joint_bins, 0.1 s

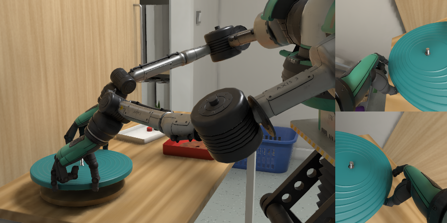R joints 64 60 -77 86 53 -46 46, 581 -331 866, -1 5 -100, 99 -11 -2, 81, tips 8 0 124, 20 95 125, 6 97 125, -10 40 63, -21 39 57. L joints 64 4 -76 66 26 -65 69, 583 -85 863, 1 -10 -100, -100 -1 -1, 52, tips 9 -1 124, 12 -93 125, 6 -44 71, -10 -40 63, -21 -39 57. Torso joints 307. Base. Camera 416 922 1292, -5 -97 -25, -100 5 -1

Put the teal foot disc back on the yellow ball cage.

128 128 128 127 129 129 126 219 128 125 128 128 130 128 128 129 128 128 128 129 128 128 130 128 130 128 130 128 128 128 136 128 131 128 127 125 128 128 128 130 128 128 128 128 129 129 128 128 128 128
